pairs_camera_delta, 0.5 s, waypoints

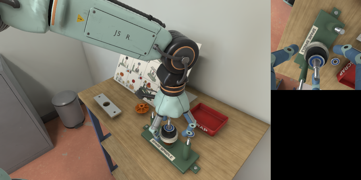R 103 119 487, 7 80 59, 78 -42 47, 77, tips 0 -47 147, 40 24 146, -40 23 147. Base. Camera 486, -9 -80 -59

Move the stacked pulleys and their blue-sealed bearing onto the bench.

position x=+1 y=+16 z=+12 rotation rx=+0.0 ry=+0.1 rz=-0.2 grip=+1 thumb thumb_x=+0 thumb_y=+0 thumb_z=+0 index index_x=+0 index_y=+0 index_z=+0 middle middle_x=+0 middle_y=+1 middle_z=+0 | base forward=+0 left=+0 turn_left=+0.0
